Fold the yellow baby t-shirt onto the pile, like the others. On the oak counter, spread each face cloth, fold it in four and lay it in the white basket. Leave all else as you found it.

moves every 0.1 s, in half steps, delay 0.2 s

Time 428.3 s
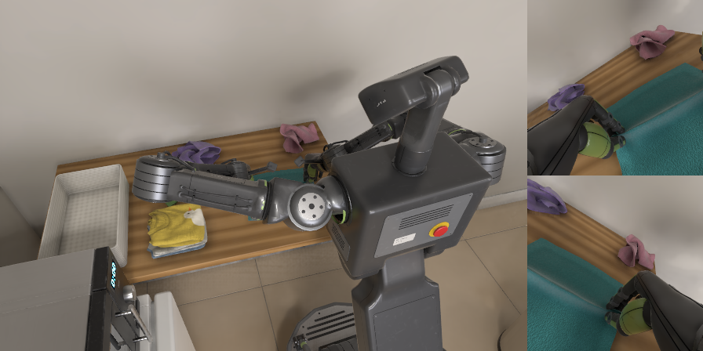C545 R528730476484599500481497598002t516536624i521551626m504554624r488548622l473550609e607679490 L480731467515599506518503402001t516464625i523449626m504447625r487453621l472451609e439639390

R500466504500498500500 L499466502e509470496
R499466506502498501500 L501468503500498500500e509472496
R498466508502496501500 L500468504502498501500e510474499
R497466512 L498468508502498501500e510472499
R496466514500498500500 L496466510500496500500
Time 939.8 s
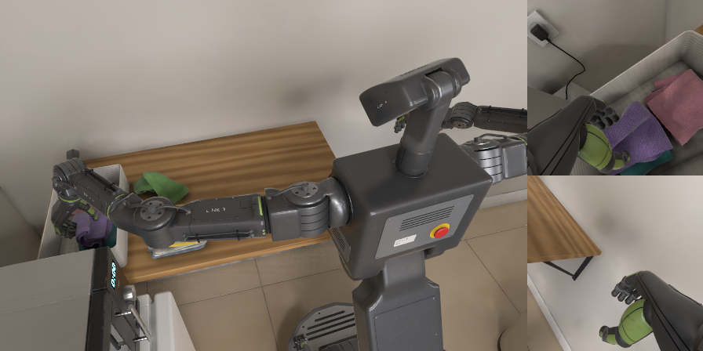C545 R615714513483596521439473574053t515513625i521580625m504580625r488581621l473583610e697656439 L361715424524596515594473523051t515487624i521422625m504420625r487420622l472421609e437661378

L499484497t500496500i500505500m500504500r500505500l500504500
L499488497t500496500i500505500m500504500r500505500l500504500
L497492498t500496500i500505500m500504500r500505500l500505500
L497496498t500496500i500505500m500504500r500505500l500505500
L497500498t500495500i500505500m500504500r500505500l500505500
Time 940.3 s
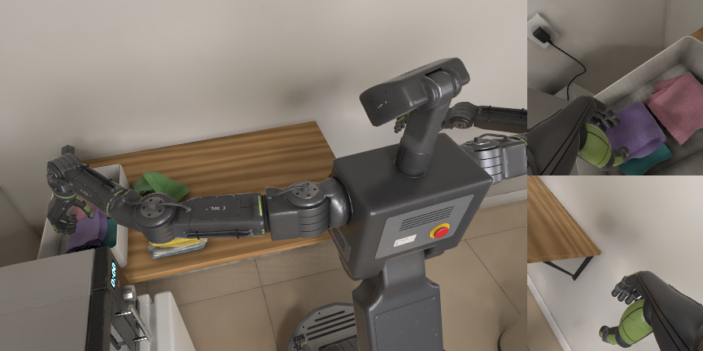C545 R615714513483596521439473574053t515513625i521580625m504580625r488581621l473583610e697656439 L360710423526595516593471523037t515481624i521431625m504427625r487428622l472428609e437660381

L495500497500500500500t500495500i500505500m500504500r500505500l500506500
L497498498t500495500i500505500m500504500r500505500l500506500
L497498498t500495500i500505500m500504500r500505500l500506500
L499498497t500495500i500505500m500504500r500505500l500506500
Lt499495500i500505500m500504500r500505500l500506500
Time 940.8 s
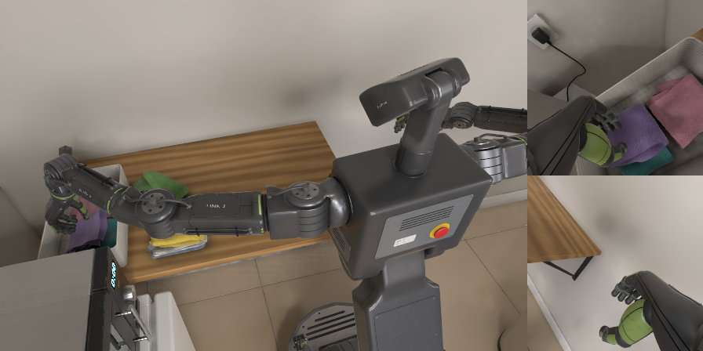C545 R615714513483596521439473574053t515513625i521580625m504580625r488581621l473583610e697656439 L359711423526595515593471522023t515474624i521439625m504434625r487436622l472437609e437660384

Lt499495500i500505500m500504500r500505500l500506500
Lt500495500i500505500m499504500r500505500l501505500
Lt500495500i500506500m499504500r500506500
Lt500495500m500504500r500506500
Lt500495500m500505500
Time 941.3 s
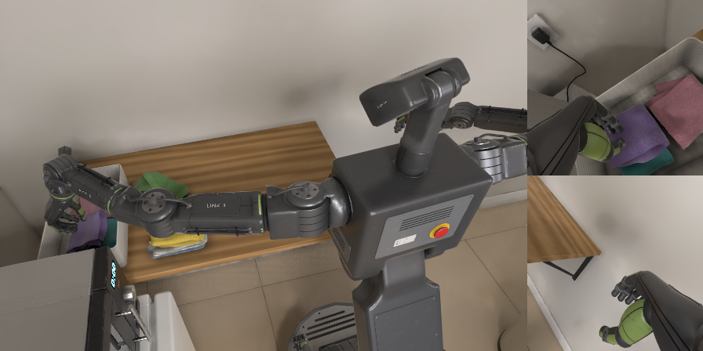C545 R615714513483596521439473574053t515513625i521580625m504580625r488581621l473583610e697656439 L358711423526595515593471522008t515466625i521446626m504440625r487444622l472446610e437660385

Lt500495500m500505500
Lt500494500m500505500
Lt500496499m500502500
Lt501493498i499504499
Lm500501499
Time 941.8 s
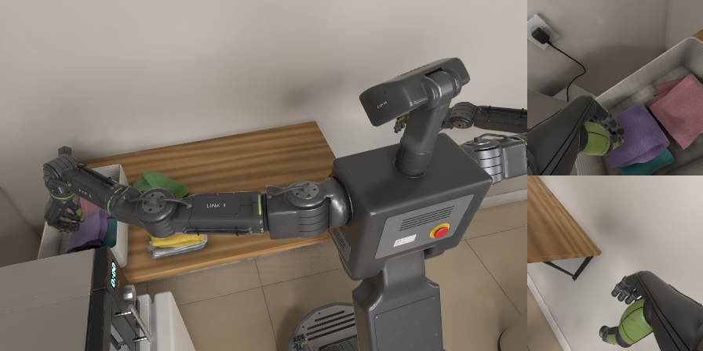C545 R615714513483596521439473574053t515513625i521580625m504580625r488581621l473583610e697656439 L358711423526595515593471522000t515460625i521449626m504447625r487449622l473447610e437660385

Lt500496499i499503499m500499500r500499500l499499500
Lt500508501i501490502m500488502r499488502l497489502
Lt500531503i501471504m500473504r499468503l496469501
Lt501542501i502453500m500457500r500457500l500463497
Lt501538498i500461498r501468498l501472495
Li499478496l501483495
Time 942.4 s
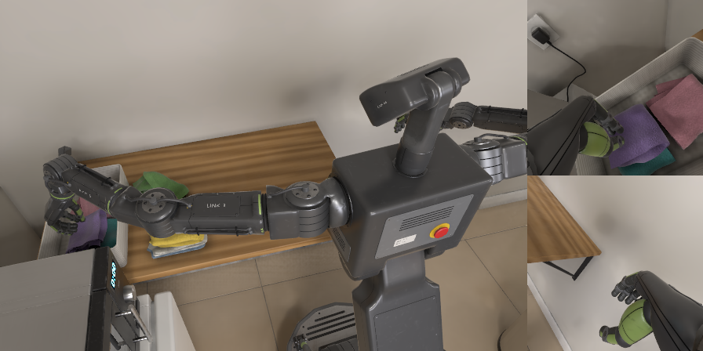C545 R615714513483596521439473574053t515513625i521580625m504580625r488581621l473583610e697656439 L358711423526595515593471523005t514463625i521446627m504440626r487442623l470440611e437660385

Lt500509498i499488497m500493499r501491498l502490496
hold
Li500494498
Lr500499500
hold
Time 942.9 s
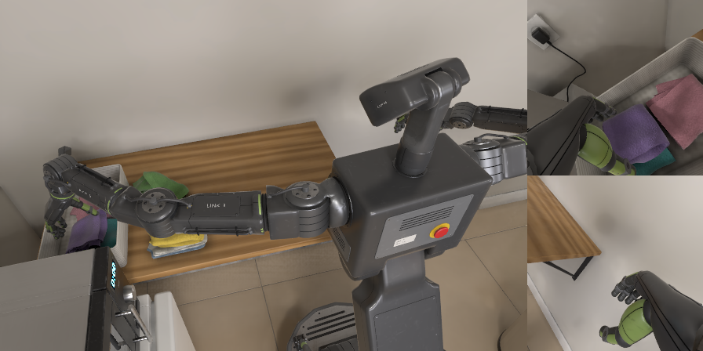C545 R615714513483596521439473574053t515513625i521580625m504580625r488581621l473583610e697656439 L358711423526595515593471523090t515506625i521403627m504400626r488400622l472400605e437660385

L501498498499500502500
hold
L504498498
L504498498501500503500
hold
L501500498
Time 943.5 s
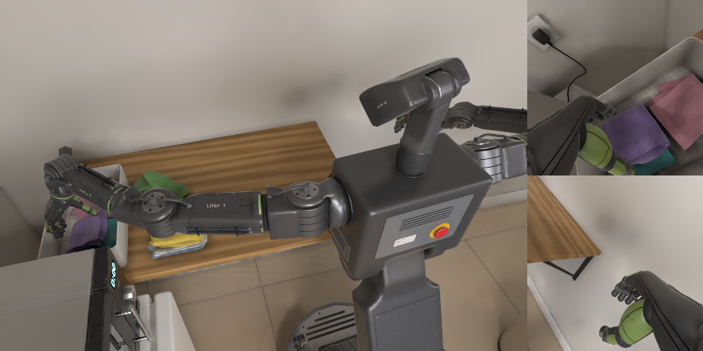C545 R615714513483596521439473574053t515513625i521580625m504580625r488581621l473583610e697656439 L358711423525596515593472523090t515507624i521403627m504400626r488399622l472400605e437660384

L503500499499500502500
hold
L502498497501500503500
L502500497501500503500
hold
